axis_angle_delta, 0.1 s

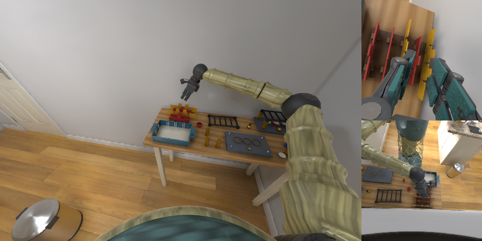R 912 -161 202, 40 29 -87, 86 -43 26, 31. Camera 134 -13 641, 75 -11 -65, -15 -99 0

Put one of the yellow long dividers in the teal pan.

position: 0.6 0.8 -3.2; rotation: 0.87 0.34 0.36 9.9; gripper: 2.6
